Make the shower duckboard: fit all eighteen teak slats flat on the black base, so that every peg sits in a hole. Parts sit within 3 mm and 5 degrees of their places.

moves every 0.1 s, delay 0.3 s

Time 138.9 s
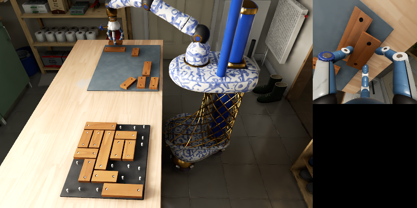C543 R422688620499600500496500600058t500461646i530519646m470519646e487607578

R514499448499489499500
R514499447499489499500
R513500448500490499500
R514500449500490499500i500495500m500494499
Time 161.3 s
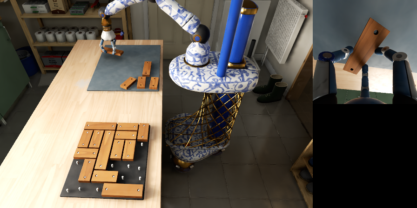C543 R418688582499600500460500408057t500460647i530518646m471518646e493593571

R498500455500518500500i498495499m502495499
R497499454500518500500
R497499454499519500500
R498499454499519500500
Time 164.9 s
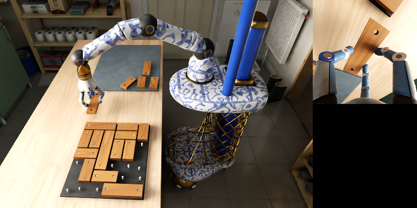C543 R413689457500600500400500503055t500461647i528518646m472519646e486600484

B501554500
B500554501
B500554501
R501499500 B500553500
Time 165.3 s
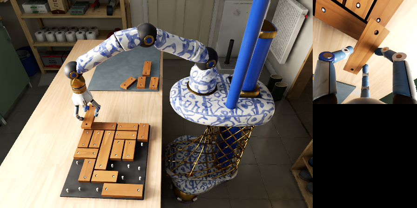C543 R413689433500600500400500503055t500461647i528518646m472519646e486600460

B500552500
B501551500
B501549500
B500547500
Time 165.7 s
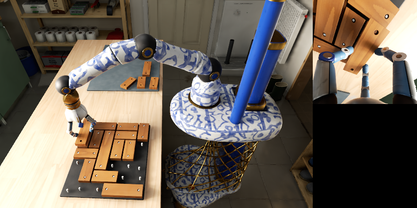C543 R412689412500600500400500503055t500461647i528518646m472519646e485600436

B500545500
B500541500
B500537500
B500534500
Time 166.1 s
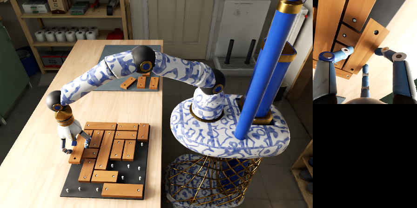C543 R412689387500600500400500503055t500461647i528518646m472519646e485600414

B500530500
B500526500
B500522500
B500518500
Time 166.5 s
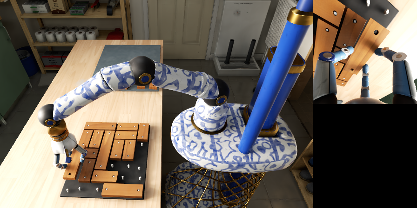C543 R411689371500600500400500503055t500461647i528518646m472519646e484600397

B501514500
B501509500
B500504500
hold
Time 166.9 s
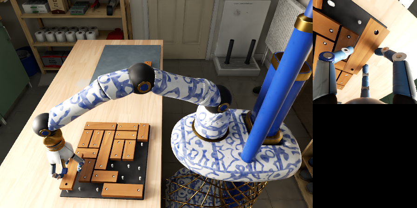C543 R411689362500600500400500503055t500461647i528518646m472519646e484600387

hold
hold
R498504503
R497509505500501501500
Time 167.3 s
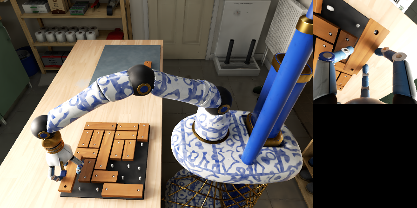C543 R411689360500600500400500503055t500461647i528518646m472519646e484600384

R498509503
R500507501
R500505500
R500505500
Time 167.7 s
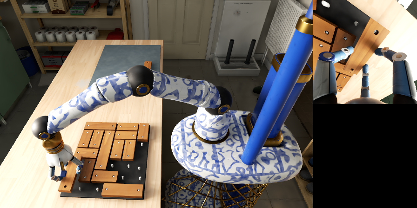C543 R410692361500600500400500504055t500461647i528519646m472519646e483601385

R500504500
hold
hold
R500500501
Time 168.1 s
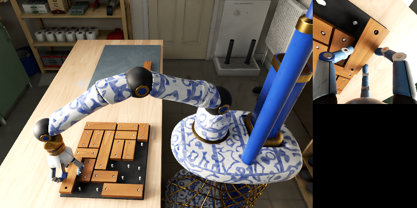C543 R410694361500600500400500504055t500461647i528518646m472518646e483602385

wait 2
R500500500
hold
Rt500504500i499498500m501498500
R500501500t500499500i500500501m501500500
Ri501500500m499500500
Rt500498500i502501500m498501500
Rt500498500i502501499m497501500
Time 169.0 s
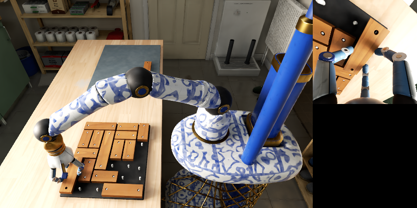C543 R410695361500600500400500504056t500460647i528519646m472519646e483603385

Rt500497500i503501500m497501500
R500497500t500490500i510504500m490504500
R500489500t500488500i510504501m490504501
R503483507t500493500i509503501
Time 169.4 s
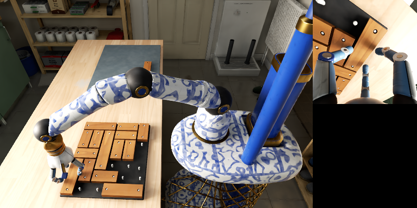C543 R410695361500600500400500504059t500459647i530520646m470520646e483603385

R508483520t500500499
R512489533t500503500m498500500
R516495543
R518498548m499500500
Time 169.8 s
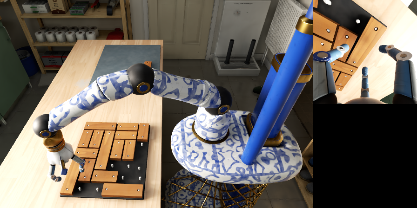C543 R411690364499600500400499504080t500449647i540524647m460524647e484600386

R519499551
R519500551501501499500
R519500550
R519500551
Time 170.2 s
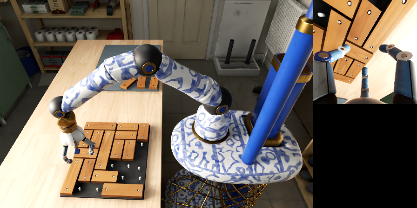C543 R417688380499600500400499504079t500452647i541524647m459524647e489589395

R519499552500500499500
R518499551
R518500550
R519500550
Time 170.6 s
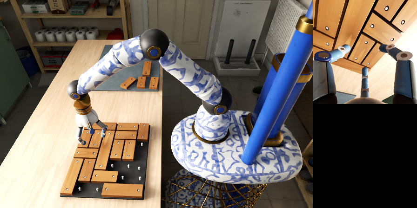C543 R425688403499600500400499505079t500452647i541524647m459524647e495582405

R519500550
R518500550
R518500550500501499500
R519499550
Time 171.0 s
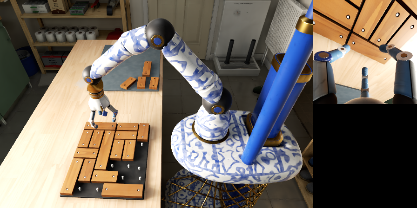C543 R434688428499600500400499505079t500452647i541524647m459524647e499578415

R519499551501501500500
R519500551
R519500550
R519500550
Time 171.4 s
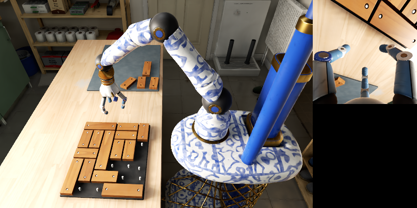C543 R442688451500600500400500506079t500452647i541524647m459524647e503577425

R519500550
R518500549
R519500550
R519499550500501500500
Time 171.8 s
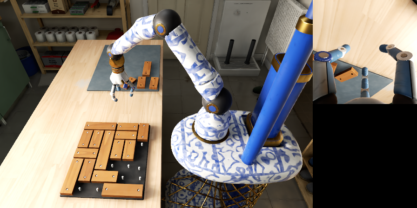C543 R451688473500600500400500506079t500452647i541524647m459524647e506578435

R519500550
R518500550
R519500551
R519500551
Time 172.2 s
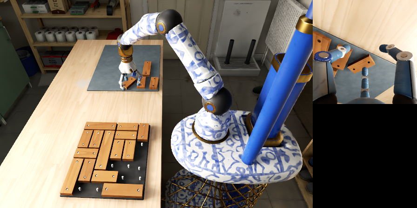C543 R458688493500600499400500506079t500452647i541524647m459524647e508582446

R519500550
R519500550501501500500
R519500550
R517502546
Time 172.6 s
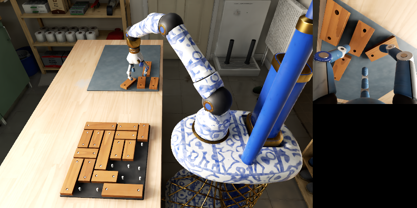C543 R467688518500600499400500507079t500452647i541524647m459524647e511590458

R515505541
R511507530
R507507519
R503504510
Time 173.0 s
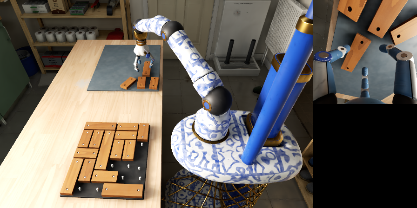C543 R474688537500600499400500507079t500452647i541524647m459524647e513603470

R501502504
hold
hold
hold
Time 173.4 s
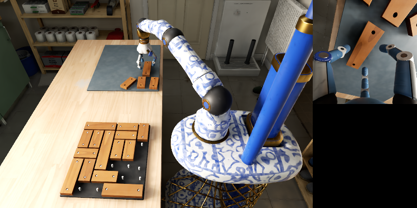C543 R477691547500600500400500507079t500452647i541524647m459524647e515613476

R499505501500499500500t500506500i495497500m505497500
R498511502t500511500i490495500m509495500
R498514502500499500500t500503499i496498499m504498499
R499514501t500506499i492495498m508495498
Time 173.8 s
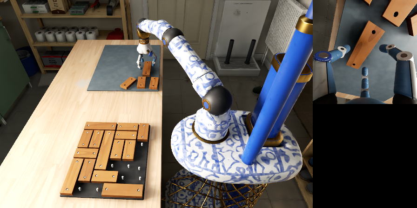C543 R477691547500600500400500507079t500452647i541524647m459524647e515613476

R500509500t500504500i497498500m503498500
Rt500503500i497498500m503498500
R500500500t500506499i495497499m505497499
Ri495496499m505496499
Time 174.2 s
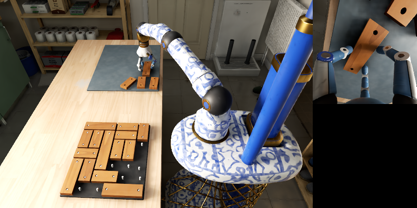C543 R477697548500600500400500506062t500459646i533519646m467519646e514617477

Rt500507499i494496499m506495499
R500498500t500507499i496496499m504495499
R500488500i497496499
R500477498i499495499m502496499
R500477486
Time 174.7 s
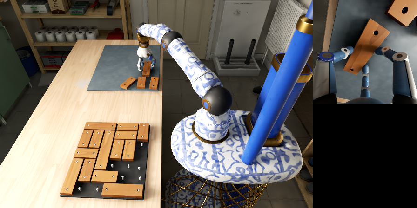C543 R477697548500600500400500506057t500460646i529519646m470519646e514617478

R500483472
R499490458m501495499
R499496449
R500499446
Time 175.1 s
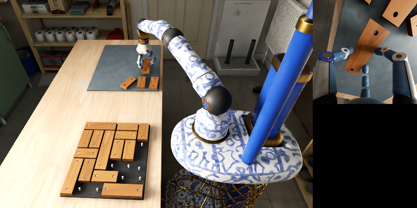C543 R477691547500600500400500506056t500460647i529518646m471518646e515611475

R500499445
R499499446
R499499446499499499500i500495500m500495500
R499500445
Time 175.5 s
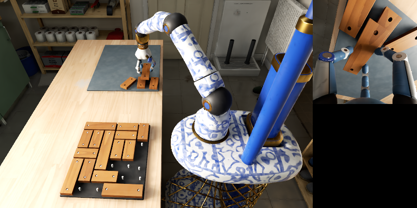C543 R477688524499600501400499506056t500460647i529518646m471518646e516590462

R499500445
R499500446
R499499446
R499499445
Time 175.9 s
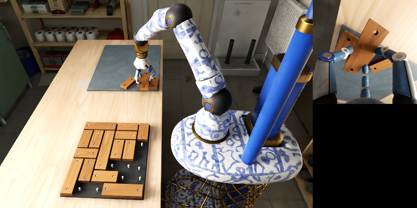C543 R476688500500600501400500505057t500460647i529518646m470518646e518577448

R499500445
R499500445
R498499445
R498499446
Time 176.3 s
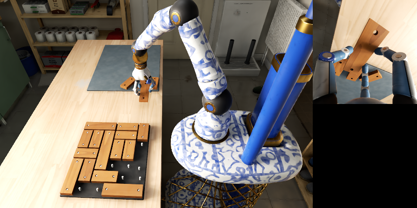C543 R477688479500600501400500505057t500460647i529518646m470518646e520570435

R499500447
R499500446
R499500444499499500500
R499500446
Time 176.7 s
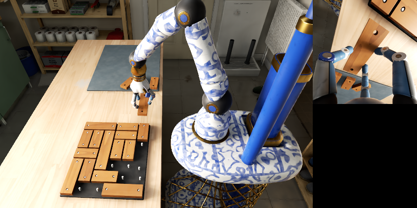C543 R476688455500600501400500505057t500460647i529518646m470518646e524565423

R498499446
R497499445
R496500445
R498500446
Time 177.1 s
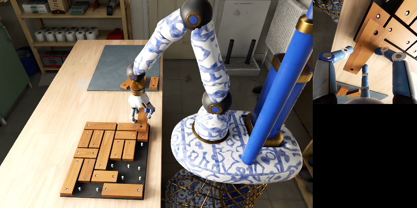C543 R476688430500600501400500504057t500460647i529518646m470518646e527562414

R500500446
R501503453
R500506461
R499507474
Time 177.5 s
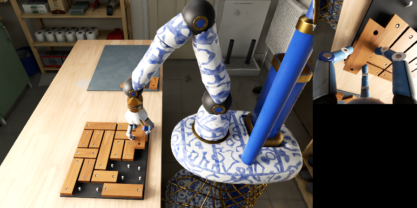C543 R476688403500600501400500504057t500460647i529518646m470518646e527562407

R499506484
R500504493
R500501498
hold
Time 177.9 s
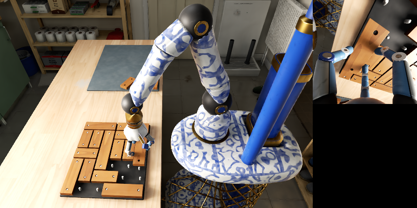C543 R476690386500600501400500504057t500460647i529518646m470518646e524563402

hold
R500502500
R500504500
R500505500
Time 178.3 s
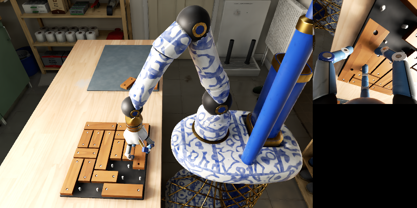C543 R476691384500600500400500504057t500460647i529518646m470518646e523564401

R500506500
R500505500
R500503500
hold
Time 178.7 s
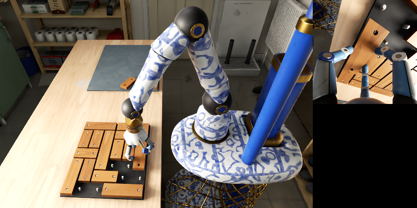C543 R476693384500600500400500504057t500460647i529518646m470518646e521564401

hold
R500501500t500506499i500496499m500496499
Rt500502500i500499500m500499500
Rt500499500i501500500m499500500
Rt500499500i501501500m499501500
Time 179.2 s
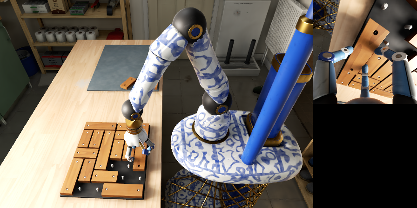C543 R476694384500600500400500504057t500460647i529518646m470518646e520565401

Rt500499499i502501500m498501500
R500499500t500498500i503501500m497502501
R500492500t500495500i507504500m492505501
R500485502t500493500i510505500m489506500
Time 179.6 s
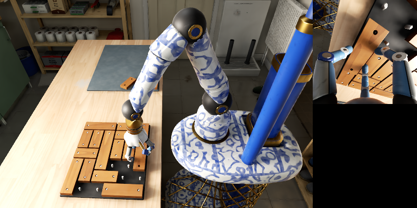C543 R476695384500600500400500504058t500458647i530518646m470518646e520565400

R502484513t500496500m491504500
R502487526500501500500i506503500
R499493537
R496498545
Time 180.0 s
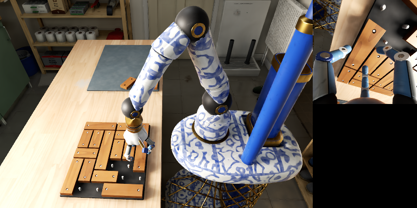C543 R476691385500600500400500504071t500454647i536521646m464522647e523564401

R497500549500501500500
R500500551
R503499551501501500500
R507499551
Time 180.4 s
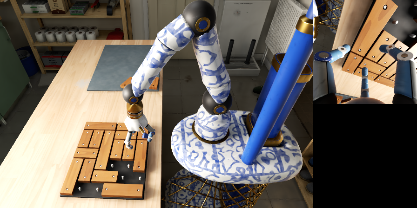C543 R476688397500600500400500505079t500452647i541524646m459524646e527562406

R511500550501501500500
R513500548
R512500548
R511500547501501500500
